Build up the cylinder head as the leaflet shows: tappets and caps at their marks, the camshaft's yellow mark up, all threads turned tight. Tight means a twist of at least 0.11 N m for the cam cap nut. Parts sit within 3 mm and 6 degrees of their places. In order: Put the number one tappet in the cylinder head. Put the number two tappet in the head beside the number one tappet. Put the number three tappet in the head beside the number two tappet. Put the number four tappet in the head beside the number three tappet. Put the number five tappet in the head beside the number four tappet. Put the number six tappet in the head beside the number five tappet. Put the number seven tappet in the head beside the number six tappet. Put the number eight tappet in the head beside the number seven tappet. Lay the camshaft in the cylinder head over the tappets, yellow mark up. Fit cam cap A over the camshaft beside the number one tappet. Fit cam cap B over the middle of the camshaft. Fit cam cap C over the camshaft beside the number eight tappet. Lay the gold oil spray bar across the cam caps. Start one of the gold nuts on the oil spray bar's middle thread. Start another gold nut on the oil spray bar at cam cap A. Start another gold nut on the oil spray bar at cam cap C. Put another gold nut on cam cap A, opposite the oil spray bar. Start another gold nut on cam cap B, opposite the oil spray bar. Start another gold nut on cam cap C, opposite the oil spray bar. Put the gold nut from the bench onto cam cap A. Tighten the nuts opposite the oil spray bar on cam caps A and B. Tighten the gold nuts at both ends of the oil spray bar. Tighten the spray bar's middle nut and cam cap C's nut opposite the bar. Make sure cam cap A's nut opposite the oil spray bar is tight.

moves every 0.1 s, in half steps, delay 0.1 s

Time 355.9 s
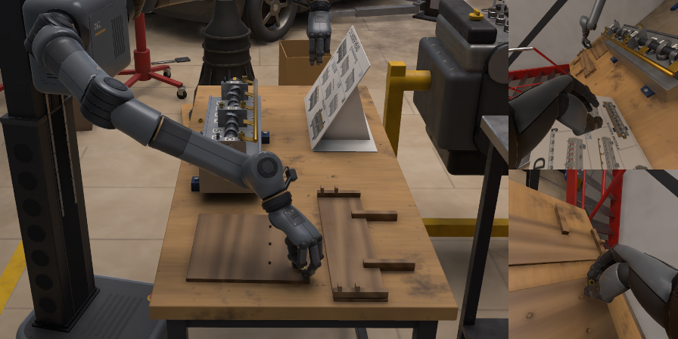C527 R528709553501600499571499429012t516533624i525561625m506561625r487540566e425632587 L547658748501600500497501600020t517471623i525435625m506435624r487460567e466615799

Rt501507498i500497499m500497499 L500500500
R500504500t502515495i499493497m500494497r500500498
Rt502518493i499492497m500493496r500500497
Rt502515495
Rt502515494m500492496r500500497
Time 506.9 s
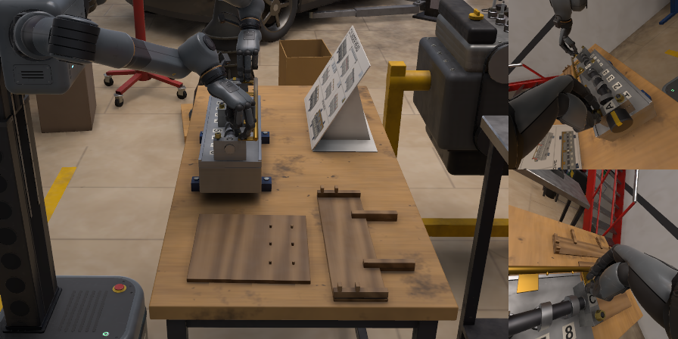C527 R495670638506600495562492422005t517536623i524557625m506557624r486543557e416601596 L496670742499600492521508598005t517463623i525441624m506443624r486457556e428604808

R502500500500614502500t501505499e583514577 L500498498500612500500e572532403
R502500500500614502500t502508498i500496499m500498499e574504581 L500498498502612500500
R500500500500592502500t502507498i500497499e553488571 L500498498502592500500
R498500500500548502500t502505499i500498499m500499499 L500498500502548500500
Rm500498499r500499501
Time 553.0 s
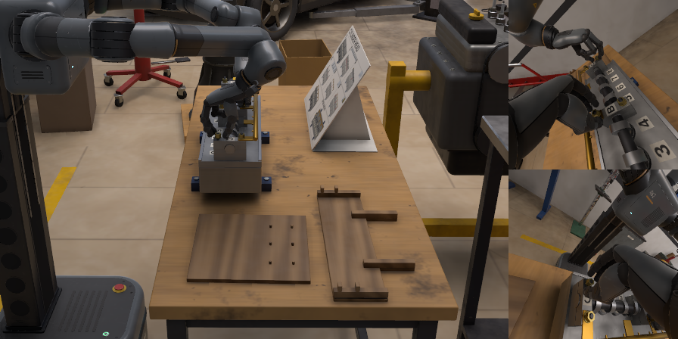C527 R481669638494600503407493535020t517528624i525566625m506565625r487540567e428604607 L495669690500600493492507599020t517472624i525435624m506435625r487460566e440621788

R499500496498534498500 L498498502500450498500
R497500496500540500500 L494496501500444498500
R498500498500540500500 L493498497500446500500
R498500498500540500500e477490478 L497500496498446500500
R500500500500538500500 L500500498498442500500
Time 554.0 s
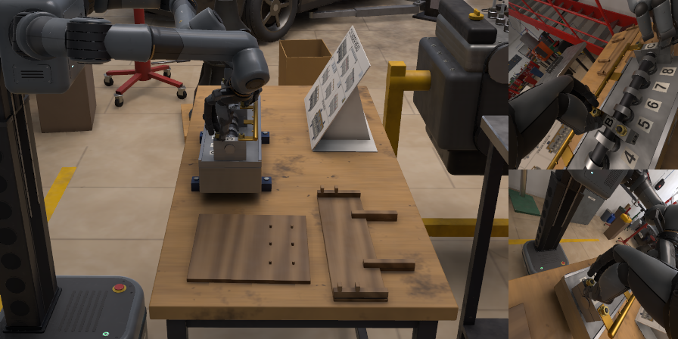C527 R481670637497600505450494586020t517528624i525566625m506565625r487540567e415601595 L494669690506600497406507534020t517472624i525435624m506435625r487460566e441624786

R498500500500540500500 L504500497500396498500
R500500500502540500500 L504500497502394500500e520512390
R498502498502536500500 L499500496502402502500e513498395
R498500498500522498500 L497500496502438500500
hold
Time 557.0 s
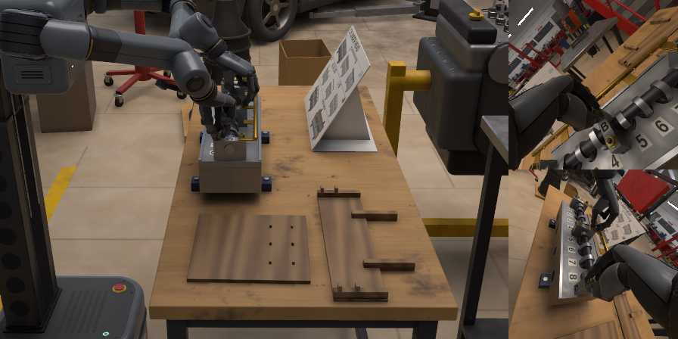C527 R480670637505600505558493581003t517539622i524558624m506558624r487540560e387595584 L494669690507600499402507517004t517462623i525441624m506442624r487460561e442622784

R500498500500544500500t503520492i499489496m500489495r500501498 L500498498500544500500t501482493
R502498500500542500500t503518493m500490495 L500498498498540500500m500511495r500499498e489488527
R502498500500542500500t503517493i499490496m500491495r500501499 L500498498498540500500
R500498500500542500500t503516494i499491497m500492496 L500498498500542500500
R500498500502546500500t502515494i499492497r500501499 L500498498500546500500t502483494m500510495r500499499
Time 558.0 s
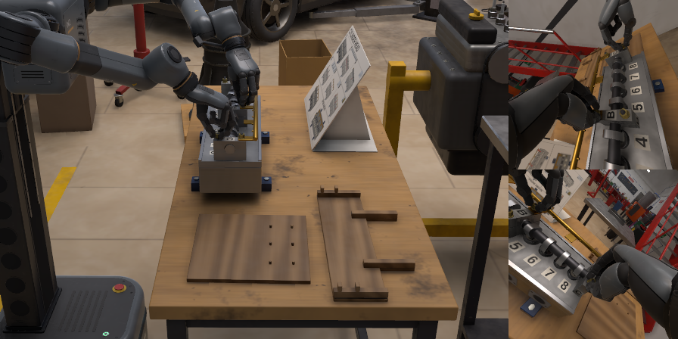C527 R480670638507600499600493500003t517538622i524557624m506558624r486542556e386596583 L495669691503600493458508590004t517462623i525441624m506442624r486457556e439616793

R502498500500558498500t503515494m500493496 L500498498502558500500m500508496
R502498500500562500500 L500498498502564500500
R502498498500570500500t503517494i499491497m500491496 L500498498500572500500
R502498498500578500500 L500498498500578500500
R504498497500588500500 L502498498502588500500
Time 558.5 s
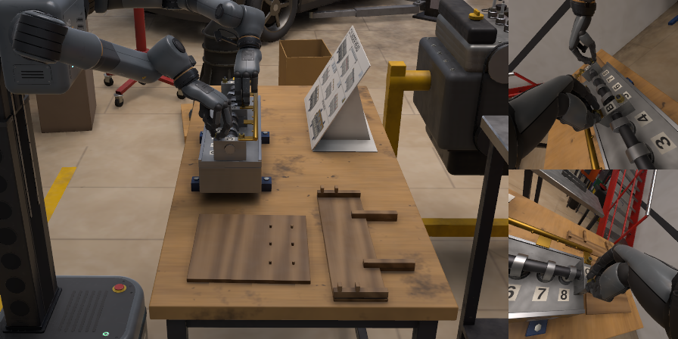C527 R480670638507600495582491443003t517537622i524557624m506557624r486542556e402598588 L495669691500600492516508598004t517463623i525441624m506442624r486457556e443622781

R504498497500592500500 L501498496502592500500
R502498498500582500500t502516494i499493497m500493496e573504548 L499498496502584502500
R502498498500572500500t502515495m500494497 L499498496502572502500
R500498498500552502500t503513496i500494498 L497498496504552499500
R500498498500524502500i500495498m500494497 L495498497504524499500
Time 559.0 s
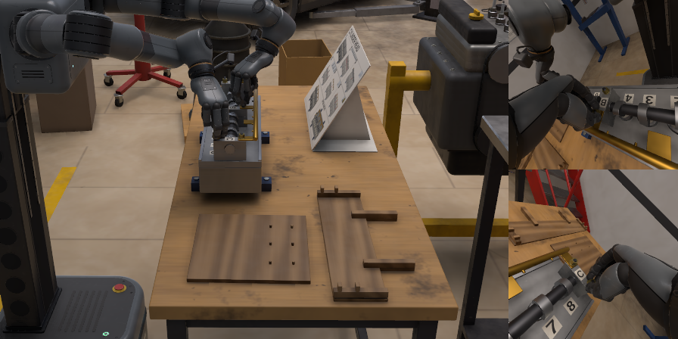C527 R481670638503600492522492403003t516537623i524556624m506557624r486542556e420600599 L495669690495600494578508561004t517462623i525441624m506443624r486457556e445619749

L496498499t500484494i500507498
Rt503512496m500495497
hold
Rt501506498i500497499m500497498 Lt500492497i500503499m500502499
R497498496500496500500t499500500i500500501m500500501 L496498499502496500500t501500500i500500499m500501500
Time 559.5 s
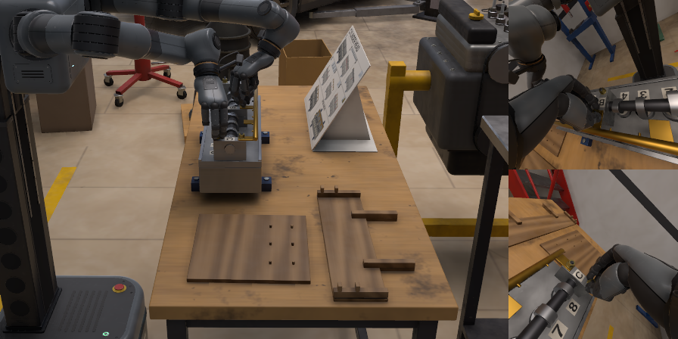C527 R481670638502600492516492402004t517537623i524557624m506557624r486542556e420600600 L495669690495600495582507557003t517463623i525441624m506445623r486457556e445618747

R497498496500492500500t500499500i500501500m500501500 L496498499502494500500t500501500i500499500m500499500
R498500498500492502500t500499500i500502500m500502500 L496498501502494502500t500501500i500498500m500498500
R498502498500488502500t501499499i500502499m500503499 L498498500502488502500t500501500i500497501m500497500
R498500498500480502500t500498500i500503500m500503500 L498498500500480500500t500501499i500497500m500496500e505502546
R496498499500460502500t500495500i501505500m500506500r500499504 L498498502500460500500t499504499i500496500m500494500r500501504
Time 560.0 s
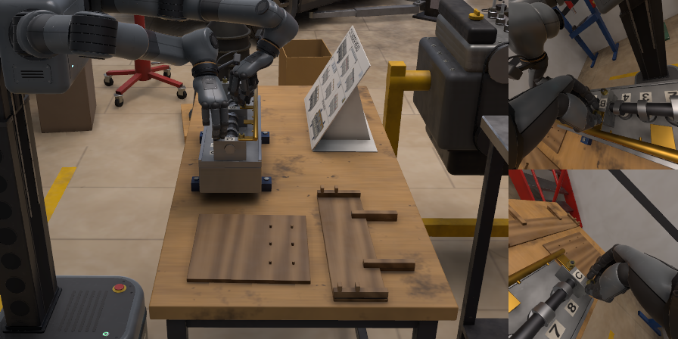C527 R481670638503600492524492403010t517533623i525559624m506560624r486542556e418599598 L495669690495600495577507563010t518467624i525438624m506442623r486457556e446619754

R496498501502434500500t500495500r500498506e446486464 L496500503500434500500t499505499m500495501r500503506
R496500501502418500500t500497500r500498508 L495498503500416500500t499504500m500496501r500502507
R494498501500412500500i500502501 L495500503500412500500i500499501r500501506e478500619
R496498499500416500500r500500504 L496500501498416500500r500500504
R497500496500422500500 L498500500498422500500m500499501r500500503e477470576
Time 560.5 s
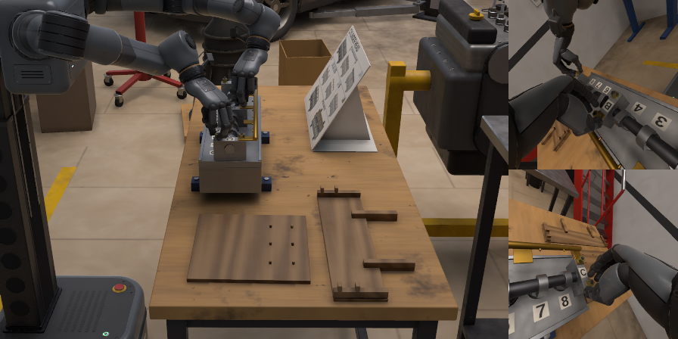C527 R480669638506600494579492439020t517528623i525565625m506565624r487540565e399597587 L495668690499600493521507598020t517472623i525435625m506436624r487460564e442620783

R500502498502430500500 L498502500498430500500
R498500498502438500500r500500501 L498500500498438498500
R500498498502444500500 L498500500500444500500
R500500498502446500500 L500500498500446500500
R500500498500446500500 L500500498500446500500
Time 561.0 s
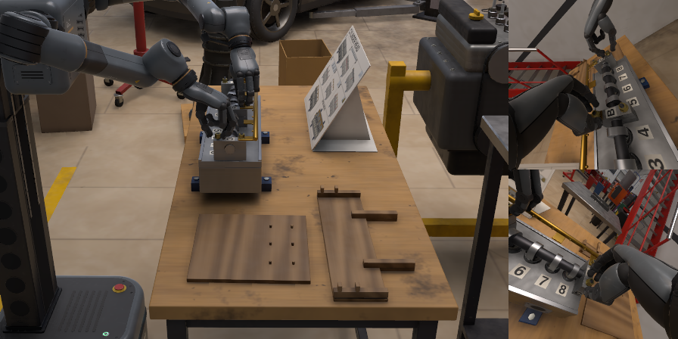C527 R480669637508600498600492496020t517528623i525565625m506565624r487540567e384596583 L494668690503600494462507592021t517472623i525435625m506435625r487460567e439612793

R500500498500446502500 L500500498500446500500
R502498498500448500500 L500500498498446500500
R500498498500450500500 L500500498498450498500
R500500498500454500500 L500498500500454498500
R500500500500458500500 L500500498500458500500
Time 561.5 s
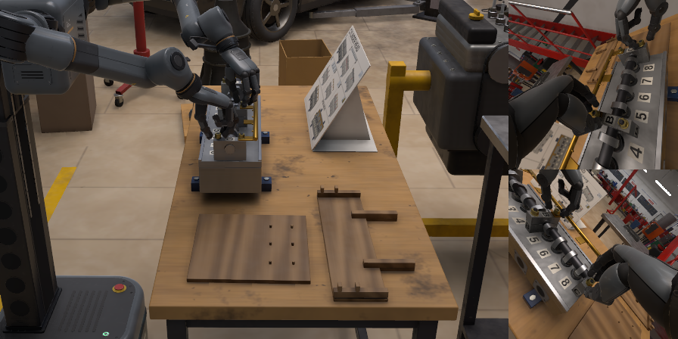C527 R480670637507600502590493543020t517528623i525565625m506565624r487540567e381595583 L494668690506600495423508563021t517472623i525435625m506435625r487460567e439615792

R500500498500460500500 L502500498500460500500
R500500498500460500500 L500500498500460500500
R500500500500460502500e510498500 L500500500500458500500e511500473
R500500500498456502500e532492508 L500500498500456500500
R500502500498448502500 L502498498500450500500
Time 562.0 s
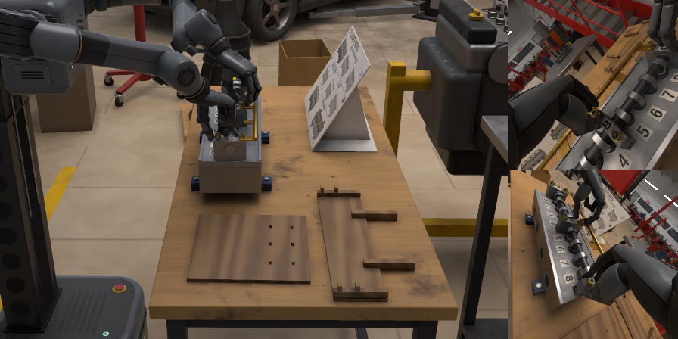C527 R480670637506600505568493573020t517528623i525565625m506565624r487540567e386594584 L494668690507600497404508529021t517472623i525435625m506435625r487460567e442616785

R502500500500440500500 L502500498500442500500
R500502500500428500500 L502502498500430500500
R502500500500414500500 L502502498500416500500e517510415
R502500500500402502500e591518534 L502502498500404502500
R502502500500396502500 L502502498500396502500e508486388
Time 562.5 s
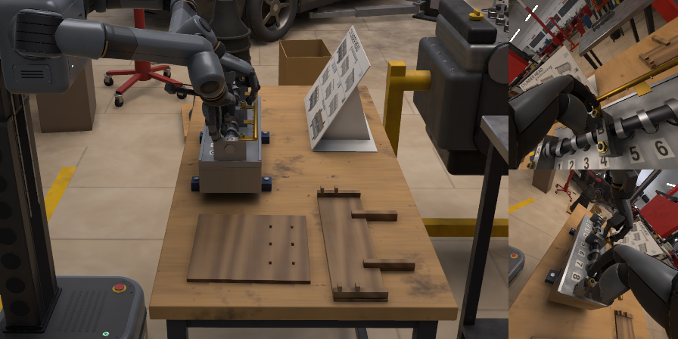C527 R480670637502600506507494600020t517528623i525565625m506565624r487540567e403597589 L494669689507600501407507463021t517472623i525435625m506435625r487460567e446619766

R504502501500414502500 L502502498502414500500e501466404
R500502500498456502500 L500498500502456500500
R498500500498488500500
hold
hold
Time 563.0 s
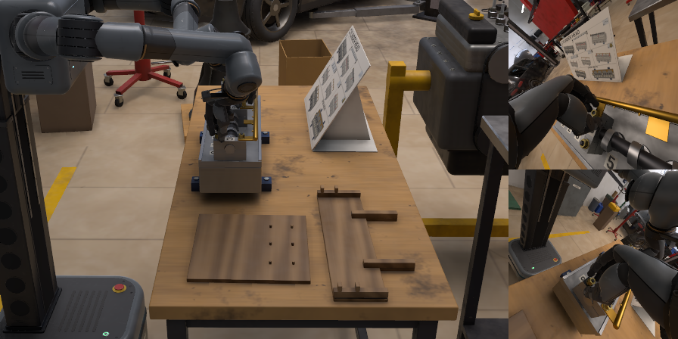C527 R481670637498600507459493591020t517528623i525565625m506565624r487540567e414599594 L495669689505600505436507424021t517472623i525435625m506435625r487460567e446615754

hold
hold
R502502500 L502502502
L502500502
hold
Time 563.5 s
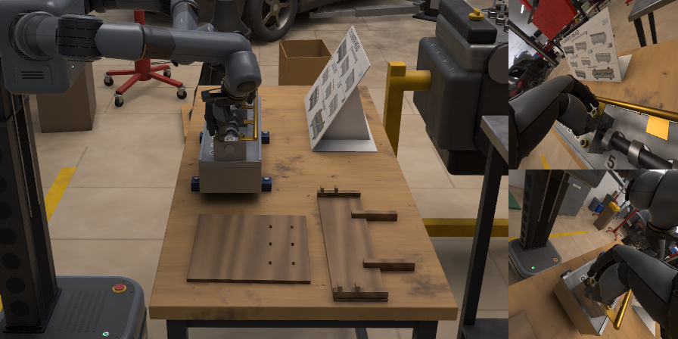C527 R481670637498600506459494591020t517528623i525565625m506565624r487540567e414600595 L495669689505600505435507424021t517472623i525435625m506435625r487460567e446615754

hold
hold
R500500500500502500500t500504500i499494500m500495500 L498500500500502500500t500496501i499506500m500506500e500490502
R498498502500506500500 L498500500500504500500e501482504
R498498502500506500500t500504500i499494499m500495500 L498500500500506500500t500495500i499506499m500506499e501482506
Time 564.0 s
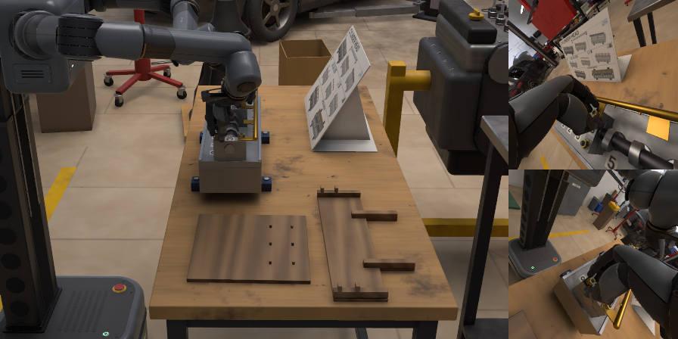C527 R481670637498600506461494592014t517531623i525561625m506562625r487540567e414599594 L495669689505600504434507425014t517470624i525439625m506439625r487460567e446613754

R498500500500506500500t500504500i500496499m500495500 L498500502500508500500t500494500i500504500m500504500e500482508
R500500500500508500500i500498500 L500498500500508500500t501493498i500504499m500504499r500500499
R500498500500512500500t500504500i500500501m500498500 L500500500500510500500t502485495i499508497m500507497r500500497
R500498500500522500500t501509497i500496498m500496497r500500499 L500500500500520500500t501491497i500505498m500503498
R498500500500536500500t502518493i499489495m500491495r500500497e470488482 L498498500500536500500t501494498r500500497
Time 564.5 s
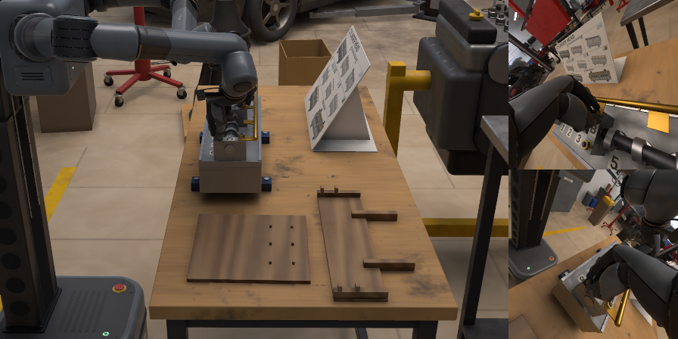C527 R481670637499600506472494596007t517535623i525559625m506557624r487540567e411599593 L495669689506600504426507433005t517464623i524442624m506443624r487460564e446610757

R498500500500566500500t502514494i499491496m500493496 L498498502500566500500t500493498m500503498r500500497
R496498501500592498500t502511497i499492498m500494498r500500497 L498500502500592500500m500504498r500500497e494494597
R496498501500594498500t502513496i499491497m500494498r500500497 L496498503500596500500t501490497i500506499m500506498r500500497
R498500500500586500500t502516494i499489496m500492496r500500497 L498498502500586500500t501488496i499507498m500507497r500500497
R498500500500572500500t503517494m500492496r500500497 L500500502500572500500t501487496i499508497
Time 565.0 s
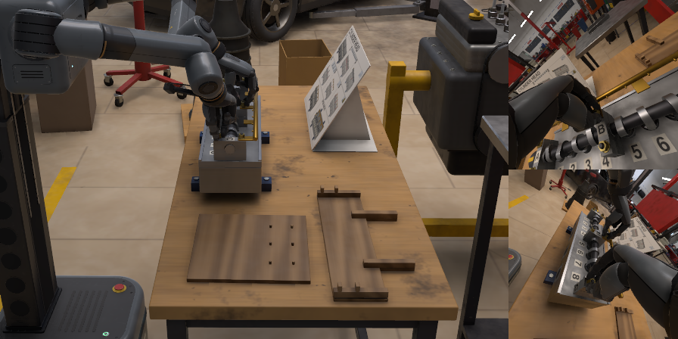C527 R480670637504600505545494589004t516536623i524557624m506556624r487540562e392595585 L495669690508600500400508502005t517464623i524442625m506443624r487460560e444609778

R498500500500560498500i499489496r500500497 L498500502498560500500t500488496r500499498
R500500500502550500500t502515495i499490497m500492497 L500500502498550500500t500490496i500506497m500506497r500499498e485494544
R500500500502544500500t502513495i499491497m500493497r500501498 L500500502500544500500t500491497i500506498m500505498
R500500500500540500500t502512496i499492497m500494497r500501498 L500498502500542500500r500499499
R500500500500540500500t502511497m500495498 L500498502500540500500t500489496i499507498m500506497
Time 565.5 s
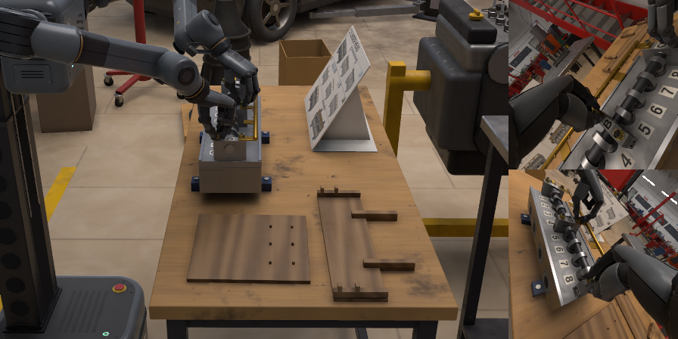C527 R480670637506600504578493562004t516536623i524557625m506556624r487541558e384594583 L495669690507600497411508544005t517464623i524442624m506443624r487459557e441608788

R500500502500542500500t502509497i499493497m500496498r500501499 L500500500500540500500t500490497r500499499
R498500502500544500500t502508497i499494498 L500500502500542502500t500489497e492482512
R498500500500550500500t502508498m500497499r500501499 L500500502500548502500
R500500502500554500500 L500500502500552502500t499490497
R500500502500552498500t502509497i499492497m500496498 L500500502500552500500
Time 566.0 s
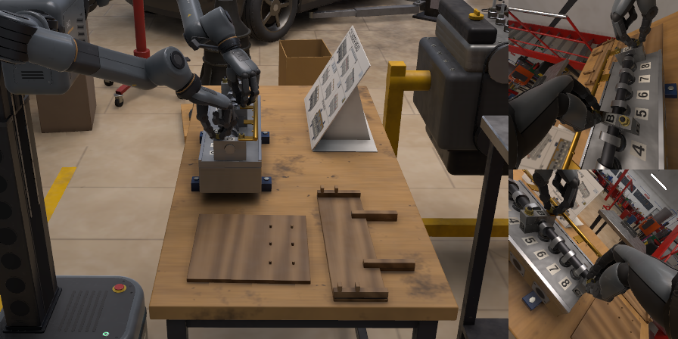C527 R480670637507600500598493519004t517536623i524558625m506556624r486542556e382596583 L495669690504600494441507580005t517464623i524442625m506443624r486457556e438603791

R500500502502548498500i499493498e521498504 L500500502500548500500t499492497i500506498m500505498
R500500502502548500500t501508498i500494498m500497499 L500500502500546500500i500505498
R500500502500548500500t501507498 L500500502500548500500t500493498
R500500502500552500500 L500500502502554500500
R502500502500560500500 L500500502502560500500t500491497i500506498m500506497
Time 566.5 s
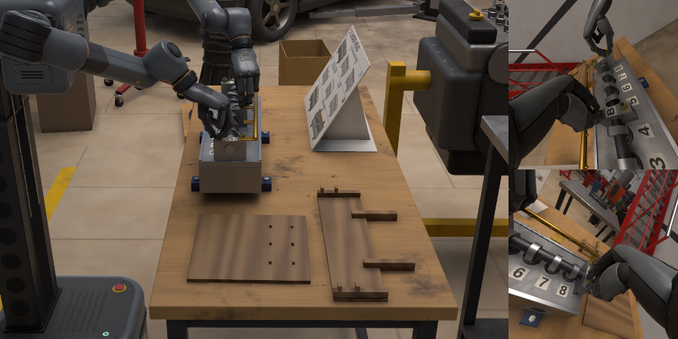C527 R480670638508600497596491473004t516536623i524557625m506556625r486542556e391597584 L495669690502600493483507598005t516464623i524442624m506443625r486457556e440608789

R502500502500570500500t502506498i500495498m500498499 L502500502500570500500
R502500502500578500500e580498532 L502498502500580500500e523540432
R502500502500588500500 L502498502500588500500
R502500502500592500500t502508498i500494498 L504498499500592500500t500490497
R502500502500582500500t502510497m500497499e574502550 L504500499502584500500e510496369
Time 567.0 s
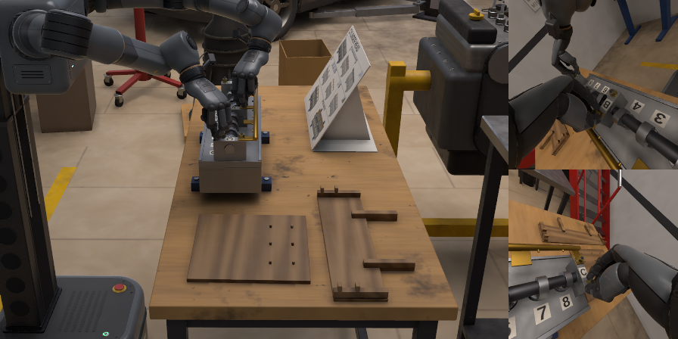C527 R481670638505600493551492414005t517535623i524557624m506556624r486542556e412598594 L495669690496600493555508583005t516464623i524442624m506443624r486457556e446618767

R502500502500568500500t502511497i499493498 L504498499502570498500
R502500502500550500500 L502498500502550498500
R502500502500526502500t502510497 L500498500502524498500
Rt502508498i500494498
Rt502507498i500495498m500497499
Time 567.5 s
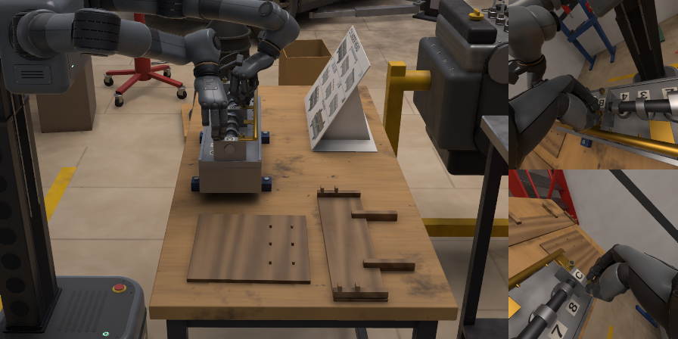C527 R481670638502600492515492402004t516536623i524557625m506556625r486542556e421598600 L495670690494600494582508556005t516464623i524443624m506443624r486457556e445616747

R500500500t502506499m500498499 Lt500493498i500504499m500504498
Rt502505499i500496499r500500501 L500498500502500500500t500495498
hold
R500498502t502504499 Li500504499
Rt502503499i500496499m500499500r500500502 Lt500494498
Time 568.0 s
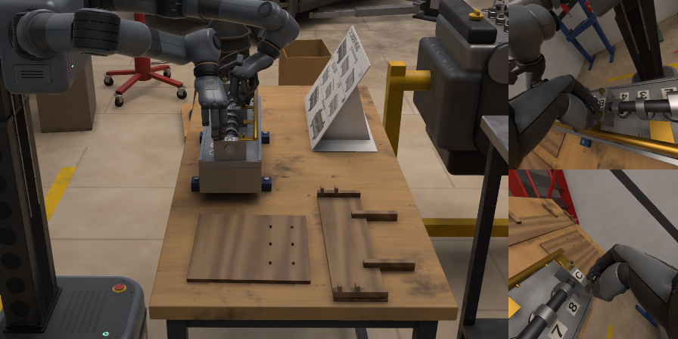C527 R481670638502600492516492402005t517535623i524557625m506556625r486542557e421598600 L495670690494600495582507557005t516465623i524443625m506443624r486457556e444616746

Ri500497499r500499503 Lt501492498
Rt501501500m500500499r500499503 Li500505498
Rt500501500r500499503
Ri500498499m500499500 Lt500494498i500504498m500503498
R500500500500496500500t500501500i500499500m500499500r500500499 L500498502500498500500t500498500i500501500m500501500
R498498500500494500500t500500499i500501500m500500501 L500498502500494500500t500501500i500499500m500499500
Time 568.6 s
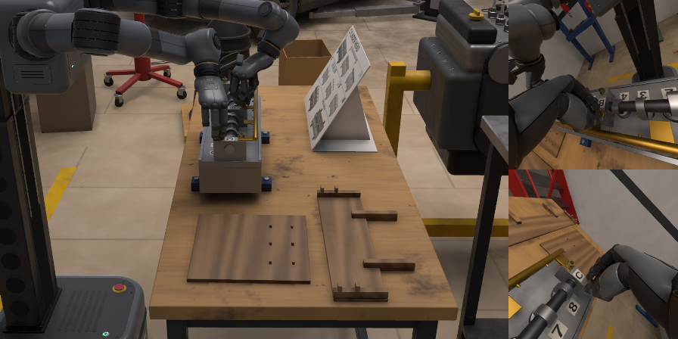C527 R481670638502600493516492402006t517535624i524558625m506557625r487541561e420598600 L495670690494600495582507557005t517465623i524443624m506443624r486457556e445616747

R498498502500494500500t500499500i500501500m500501500 L500498500500492500500i500499500m500499500
R500498502500492500500t500498500i500502500m500502500 L500498500500492500500t500502500i500498500m500498500
R500498500500484500500t500497500i500502500m500503500 L500498500500486500500t500503500i500498500m500498500
R500498500500474500500t500495500i501506500m500506500r500500501 L500496502500474500500t500505500i501494500m500494500r500500501e505496556
R498498500500452500500m500508499r500499504 L498498502500450500500t500504500i501494500r500501505
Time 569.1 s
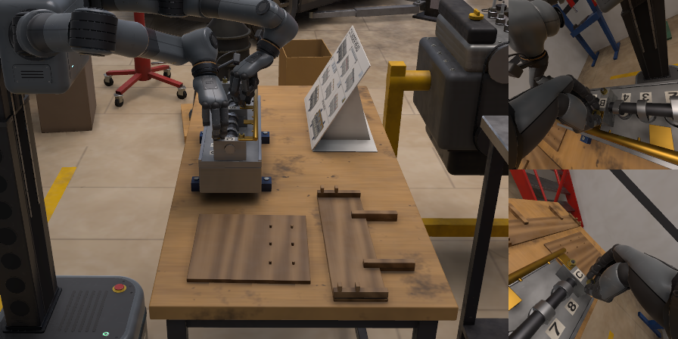C527 R481670638503600493527492404012t517532623i525561625m506560626r487541560e418598598 L495669690495600495575507565011t516468623i525439625m506440625r486457556e446616755

R496498501500428500500m500506499r500499505 L496500503500428500500i500496500m500496500r500501506e497490623
R494500501500414500500i500501499m500502499r500499505 L495500503498416500500i500499500m500498500r500501505
R494498499502410500500 L494498501498410500500r500501505e478468609
R495498497502414500500m500499500r500500502 L496500499498414500500r500501505
R497500496500424500500 L497500496498422498500
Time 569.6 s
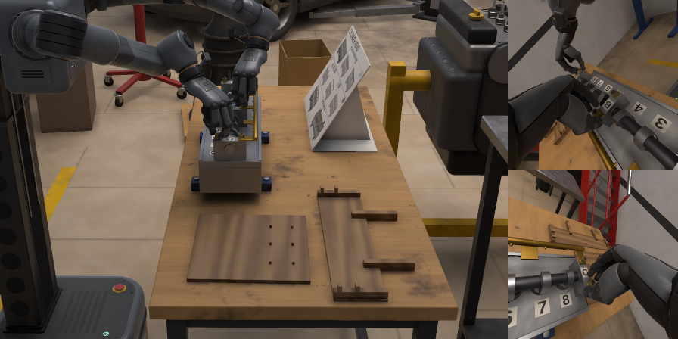C527 R481669639506600495583492445020t517529623i525565624m506566624r487540566e398597586 L495669691499600493514507599020t516471623i525434625m506435625r487459564e442610784

R499502496500434498500 L498500498500434498500
R500500498502442500500 L498500500500444500500e484434511
R500500498502450500500 L500500500498450500500
R502500498502456500500 L500498498498454498500
R500500498502458500500 L498498498500456500500
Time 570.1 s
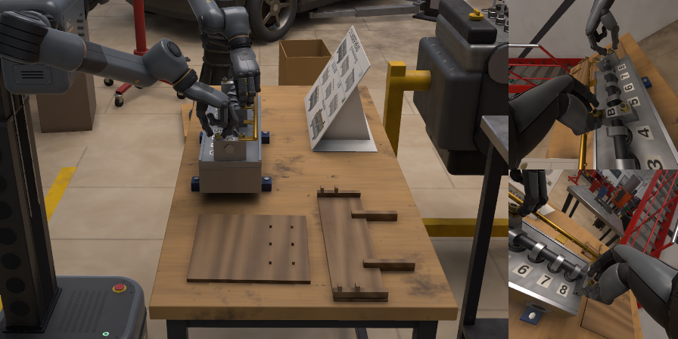C527 R480670638508600499600492499020t517529623i525565624m506565624r487540566e384596583 L495669690504600494459507591020t516471623i525434625m506435625r487460567e438594788

R500498498500456500500 L498500498500456500500
R500500498500454502500 L500502498498454500500
R500500500500452502500 L500502500498450500500
R502500498500452500500 L502498500500450498500
R502500498500456498500 L502498498500454498500
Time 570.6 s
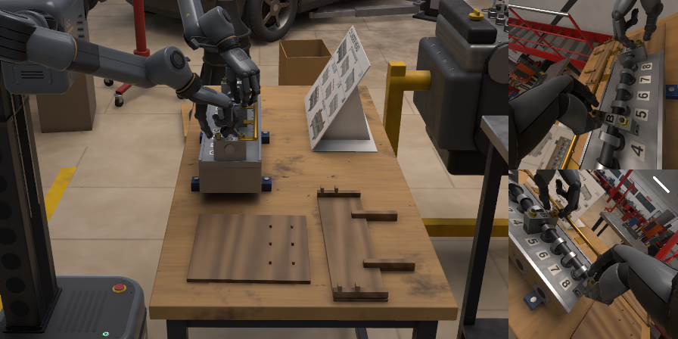C527 R480670638507600502591493540020t517529623i525565624m506565624r487540566e381595583 L494669690506600495424507565020t516471623i525434625m506435625r487460567e438596788

R500500498500458500500 L499500496498458500500e509504482
R500500498500458500500 L499498496498460500500
R500500500498456500500 L500498498500458500500
R498500500498454502500e528490508 L500500500500456500500
R500500500500448502500 L500500500500448500500
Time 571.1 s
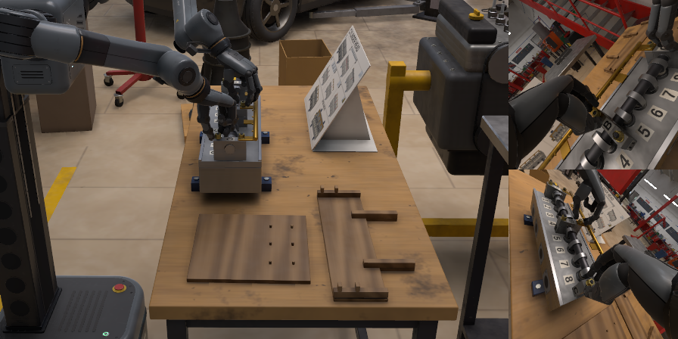C527 R480670637506600504568493573020t517529623i525565624m506565624r487540566e386594584 L494669690507600497405508530020t516471623i525434625m506435625r487460567e441597782

R500498500500440500500 L502500498500440500500e515500444
R500500500500426500500 L501502496502426500500
R502502498500410502500 L501502496502410502500e516510409
R504504499500398502500 L502502498500400502500
R504504501500390502500e600524547 L504502497500394500500e504524393
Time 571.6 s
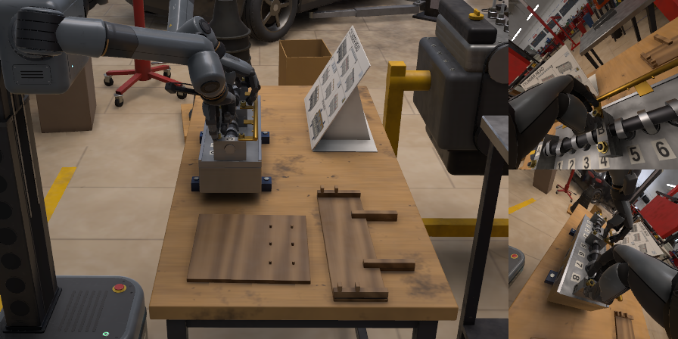C527 R480669637502600506505494600020t517529623i525565624m506565624r487540566e404596589 L495669689507600502408507462020t516471623i525434625m506435625r487460567e445600762

R502504502500416502500 L500504498500418500500
R500500502498462500500 L498500498502462500500
hold
hold
hold
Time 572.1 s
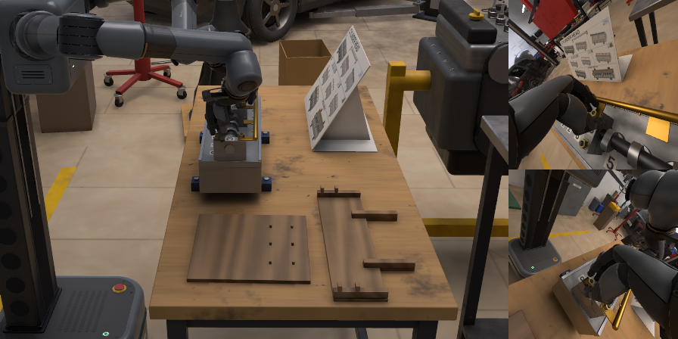C527 R481670637499600506459494591020t517529623i525565624m506565624r487540566e414599595 L495669689505600505436507424020t516471623i525434625m506435625r487460567e444602751

hold
hold
R502502500
hold
R498500500
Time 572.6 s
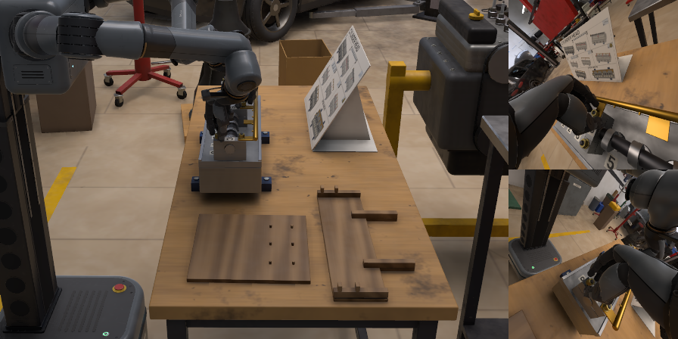C527 R481670637498600506459494591020t517529623i525565624m506565624r487540566e414599595 L495669689505600505435507424020t516471623i525434625m506435625r487460567e445602751

hold
hold
R500500500500502500500t500503500i500498500m500497500 L500500502500502500500t500497500i500504500m500503500
R498500500500506500500t500504500i500496500m500495500 L500500502500506500500t500496500i499506500m500505500
R498500500500508500500t500504500m500495500 L500500502500508500500t500496500m500505500
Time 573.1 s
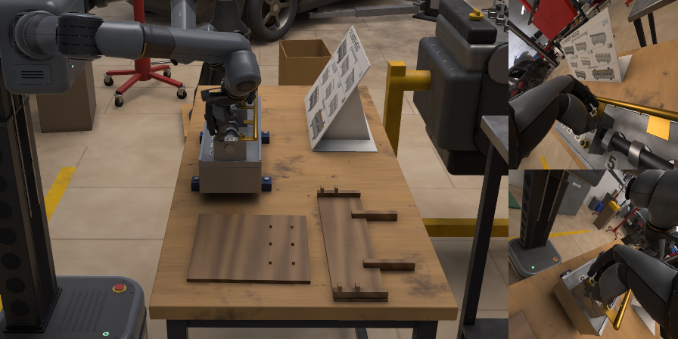C527 R481670637499600506461494592016t517531623i525564624m506563625r487540566e414599594 L495669689505600505434507425015t516469623i525438625m506437625r487460567e445602752

R500500500500508500500t500504500i500496500m500495500 L500500500500506500500t500496500i500505500m500505500
R500500500500508500500t500504500i500496500m500496500 L498500500500508500500t500496500m500504500
R500500500500510500500i500496500 L498500500500512500500t501496499i500503499m500502499
R498500500500520500500t500506498i500498499m500497498 L498500500500520500500t502487495i499508497m500506497r500500498
R498500500500536500500t501516494i499493497m500493496r500500497 L498500502498536500500t502481492i499512495m500508495r500500497
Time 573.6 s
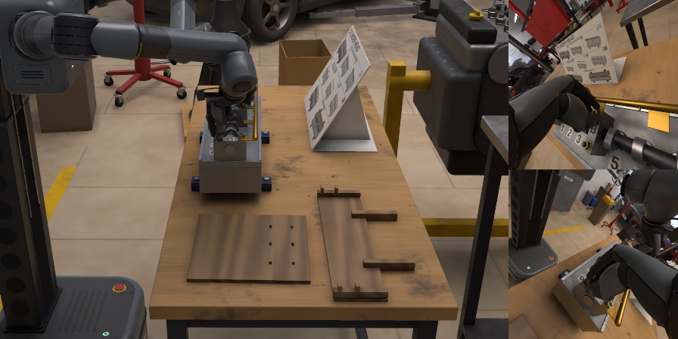C527 R481670637499600506471494596007t517535624i525559624m506558624r487540566e411598593 L495670689506600505426508434006t517465623i525441625m506443624r487460566e445601755

R498500500500568500500t503522491i499491496m500490495e441482471 L498500502498568500500t502484494i499510496m500507496e497478566
R496498501500594500500t503520492m500492496r500500497 L498498502500594500500t501486495i499509497m500507497r500500497
R496498503500596498500t503521491i499489496m500490495r500500497 L498498502500596500500t502481493i499510496m500509496r500500497
R496500503500586498500r500500497 L498498502500586500500t502479492i499512496m500510496e484492583
R498500502502572500500t503520492m500490496r500500497 L498498502500572500500m500510495r500500497
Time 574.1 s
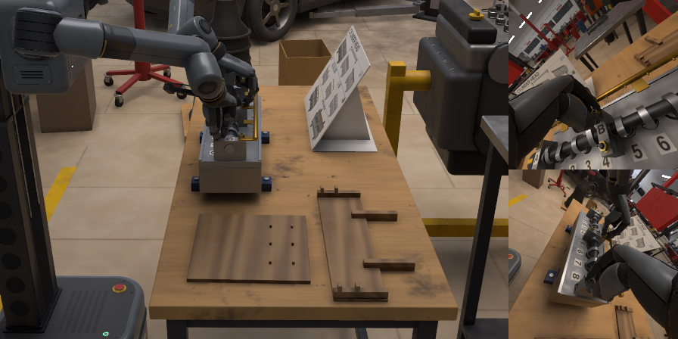C527 R480670637504600504546494589003t517538622i525558624m506556623r487540561e392594585 L494669690508600500400508503004t517463622i524443624m506443624r487460561e443597776

R498500502502560500500r500500497 L500500502500560500500t502481493
R498498502500550500500t503519493i499490497m500491496 L500500502498550500500t501484494i499511496m500509496r500499497e486494540
R500500502500544500500t503518493i499491497m500492496r500501498 L500500502498544500500t501486495i499509497m500507497
R500500502500542500500t503516494 L500500502500542502500t500488496i499508497m500506497r500499498
R500500502500542500500t503515495i499493497m500494497r500501499 L500500502500540502500t500489496i499507497r500499498
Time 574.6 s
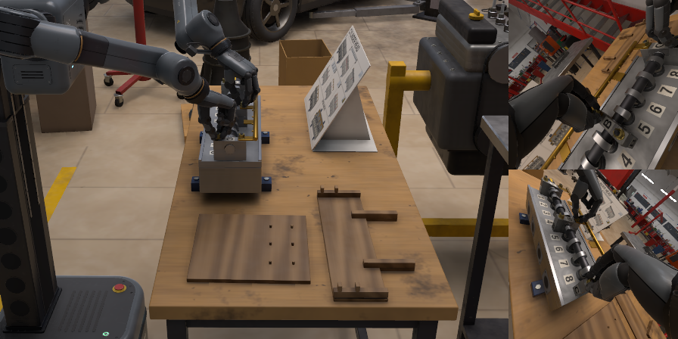C527 R480670637506600503582493557003t517537623i525558624m506556624r487541558e383594583 L494669690507600496413508549004t517463623i524442625m506443624r487458558e439596786

R501500504500544500500t503513495r500501499 L500500502500542500500t500491497m500505497
R501500504500546500500t502513496i500494498m500495498r500501499 L500500502500546500500t500491497m500505498r500499499
R501500504500548500500r500501499 L500500502500548502500t500490497
R501500504500548500500t502514495 L500500502500548502500t501488496i499508497m500507497e495466487
R501500504500546498500t503513495m500495497 L500500502500544500500t501487495
